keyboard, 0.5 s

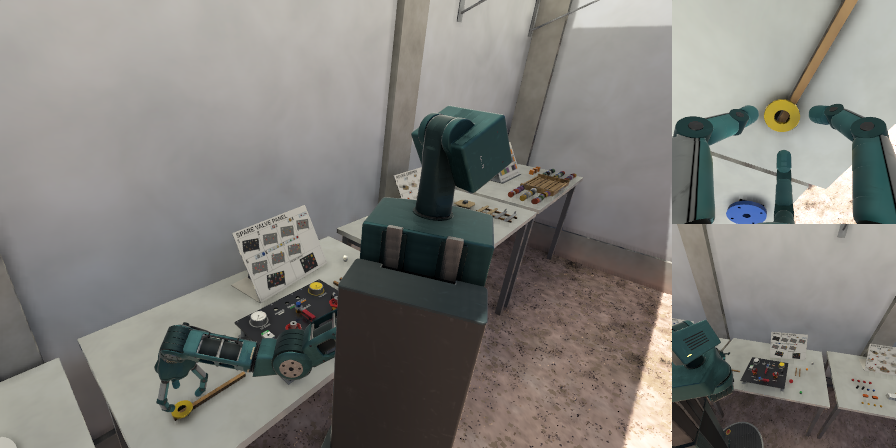R -382 832 682, 1 100 0, 67 0 -74, 63, tips 0 -40 152, 34 20 152, -35 20 152. Base. Camera 899, 2 42 91, 100 -4 0

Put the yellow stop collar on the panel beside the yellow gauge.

> a3 f7 s5 q1
